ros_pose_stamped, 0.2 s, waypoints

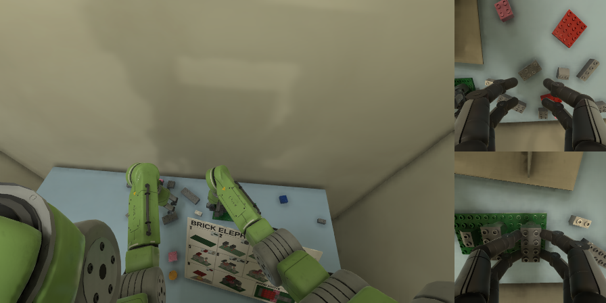R 425 99 51, -1 0 -100, -8 100 0, 25, tips 18 -19 146, 18 22 146, -18 21 146, -18 -20 146. L 357 315 126, 0 -1 -100, 1 100 -1, 39, tips 18 28 147, 18 -28 146, -18 -27 147, -18 28 146. Base. Camera 104 14 929, 57 10 -81, 17 -99 0
right_pose: {position: {x: 0.4248, y: 0.0987, z: 0.0512}, orientation: {x: 0.041, y: -0.999, z: 0.000, w: 0.007}}
right_gripper: {position: 0.0249}
right_thumb: {thumb_x: 0.0184, thumb_y: -0.0189, thumb_z: 0.1457}
right_index: {index_x: 0.0184, index_y: 0.0220, index_z: 0.1458}
right_middle: {middle_x: -0.0184, middle_y: 0.0209, middle_z: 0.1456}
right_ring: {ring_x: -0.0184, ring_y: -0.0201, ring_z: 0.1458}
left_pose: {position: {x: 0.3569, y: 0.3152, z: 0.1263}, orientation: {x: -0.004, y: -1.000, z: 0.003, w: 0.002}}
left_gripper: {position: 0.0393}
left_thumb: {thumb_x: 0.0183, thumb_y: 0.0277, thumb_z: 0.1468}
left_index: {index_x: 0.0184, index_y: -0.0277, index_z: 0.1463}
left_middle: {middle_x: -0.0184, middle_y: -0.0275, middle_z: 0.1467}
left_ring: {ring_x: -0.0184, ring_y: 0.0279, ring_z: 0.1462}
base: {forward: 0.0000, left: 0.0000, turn_left: 0.000}

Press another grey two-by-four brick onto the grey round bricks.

right_pose: {position: {x: 0.4245, y: 0.0986, z: 0.0497}, orientation: {x: 0.041, y: -0.999, z: -0.001, w: 0.006}}
right_gripper: {position: 0.0102}
right_thumb: {thumb_x: 0.0184, thumb_y: 0.0066, thumb_z: 0.1326}
right_index: {index_x: 0.0184, index_y: -0.0149, index_z: 0.1263}
right_middle: {middle_x: -0.0184, middle_y: -0.0152, middle_z: 0.1262}
right_ring: {ring_x: -0.0184, ring_y: 0.0164, ring_z: 0.1264}
left_pose: {position: {x: 0.3568, y: 0.3154, z: 0.1262}, orientation: {x: -0.004, y: -1.000, z: 0.002, w: 0.002}}
left_gripper: {position: 0.0394}
left_thumb: {thumb_x: 0.0183, thumb_y: 0.0280, thumb_z: 0.1470}
left_index: {index_x: 0.0184, index_y: -0.0273, index_z: 0.1463}
left_middle: {middle_x: -0.0184, middle_y: -0.0266, middle_z: 0.1460}
left_ring: {ring_x: -0.0184, ring_y: 0.0280, ring_z: 0.1462}
base: {forward: -0.0001, left: 0.0000, turn_left: 0.000}
